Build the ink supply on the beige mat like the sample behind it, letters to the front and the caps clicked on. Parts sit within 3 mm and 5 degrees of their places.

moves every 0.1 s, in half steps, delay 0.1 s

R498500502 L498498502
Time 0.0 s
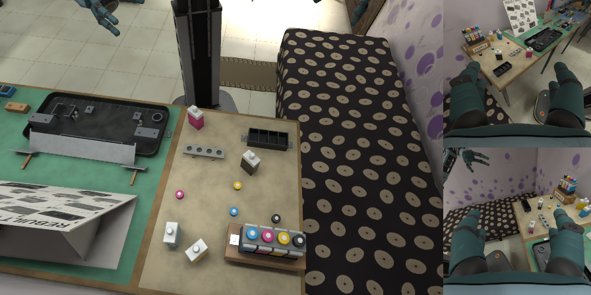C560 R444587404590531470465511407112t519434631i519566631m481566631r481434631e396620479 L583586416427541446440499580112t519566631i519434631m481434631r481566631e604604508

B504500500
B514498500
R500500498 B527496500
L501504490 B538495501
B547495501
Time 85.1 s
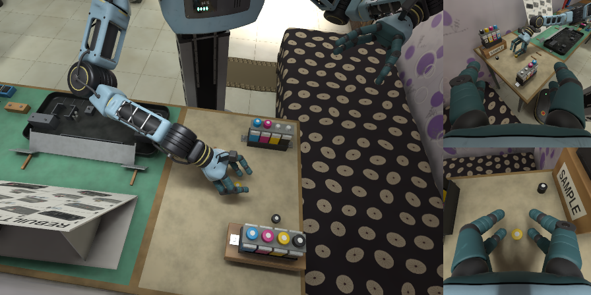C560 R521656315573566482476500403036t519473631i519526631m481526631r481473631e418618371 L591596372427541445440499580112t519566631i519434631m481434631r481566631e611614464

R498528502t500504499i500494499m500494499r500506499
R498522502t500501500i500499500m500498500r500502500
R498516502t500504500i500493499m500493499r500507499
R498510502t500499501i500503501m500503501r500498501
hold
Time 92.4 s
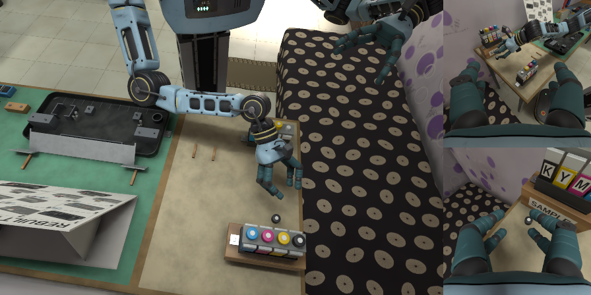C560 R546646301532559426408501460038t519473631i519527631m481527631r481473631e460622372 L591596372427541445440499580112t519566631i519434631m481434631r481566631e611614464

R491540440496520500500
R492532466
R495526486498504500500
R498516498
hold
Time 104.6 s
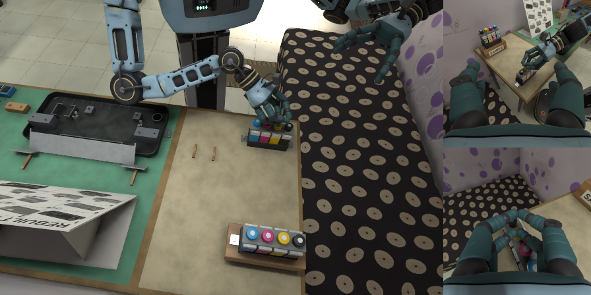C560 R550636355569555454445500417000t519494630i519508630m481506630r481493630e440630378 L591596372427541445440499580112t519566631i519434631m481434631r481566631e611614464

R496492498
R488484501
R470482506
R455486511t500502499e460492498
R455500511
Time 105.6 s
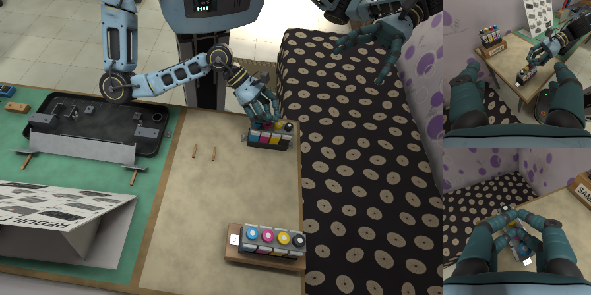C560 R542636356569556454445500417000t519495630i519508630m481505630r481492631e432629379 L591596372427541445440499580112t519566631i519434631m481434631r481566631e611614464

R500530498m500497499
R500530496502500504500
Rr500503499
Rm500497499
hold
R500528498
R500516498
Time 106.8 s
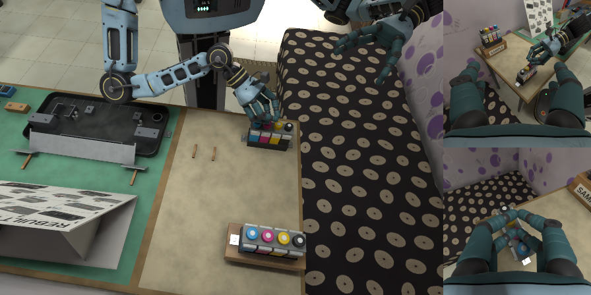C560 R541634356568557455445500417000t519495630i519508630m481506630r481492630e432629378 L591597371427541445440499580112t519566631i519434631m481434631r481566631e612614464

R457500512i500496499
R465510510t500503500
R480520503
R494526500
R502528498t500502499i500496498
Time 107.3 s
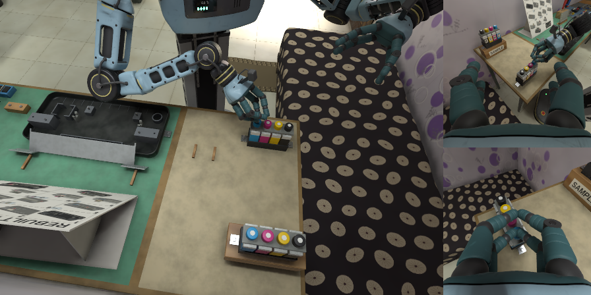C560 R534635358569557455445500417000t519495631i519508631m481506630r481492630e424628380 L591596372427541445440499580112t519566631i519434631m481434631r481566631e612614464

R502532498
R502530496
R502530496t500503498
Rt500503499
hold
Rt500503499
R502528496
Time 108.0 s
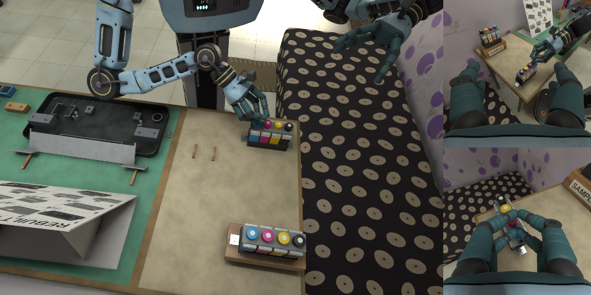C560 R534636358569556454445500417000t519495631i519508631m481506629r481493630e424629380 L591596372427541445440499580112t519566631i519434631m481434631r481566631e611614464

R502514496
R502496496t500502499i500497499m500498500r500502500
R506466494t500493501i500505500m500506501r500494501e519490479
R510432491t500478502i500521502m500522503r500479502e532482466
R513404489t500469501i500531501m500531501r500470501e548476457
R518396491t500473499i500527500m500527500r500474500e560474455
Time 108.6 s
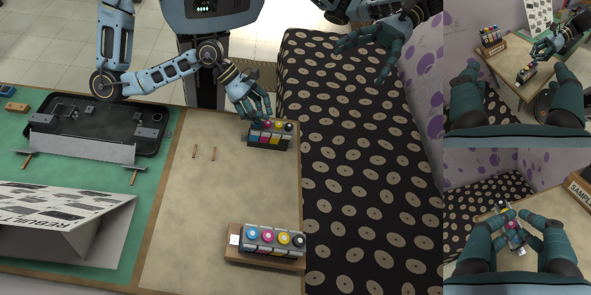C560 R536631356568558455445500417010t519487632i519513631m481512631r481487631e427627377 L591597371427541445440499580112t519566631i519434631m481434631r481566631e612614464

R519408489
R521424487i500507499
R517446489
R512464491i500500499m500501500
R504482498t500501500i500499500
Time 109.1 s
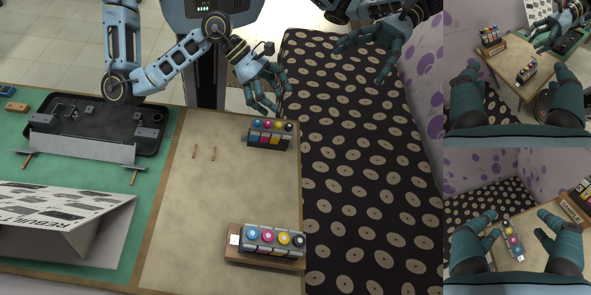C560 R541611353568558455445500417063t519460631i519540631m481539631r481461631e440622368 L591596372427541445440499580112t519566631i519434631m481434631r481566631e612614464

R500490500
Ri500499500m500499500r500501500
Rt500501500
hold
hold
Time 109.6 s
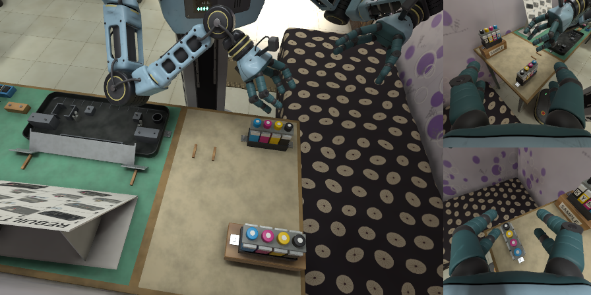C560 R541609353568557455445500417060t519462631i519538631m481538631r481462631e441621368 L591596372427541445440499580112t519566631i519434631m481434631r481566631e612614464

hold
hold
hold
hold
hold
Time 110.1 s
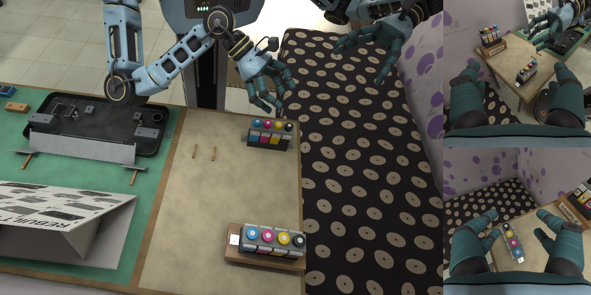C560 R541610353568557455445500417060t519462631i519538631m481538631r481462631e441621368 L591596372427541445440499580112t519566631i519434631m481434631r481566631e612614464

done
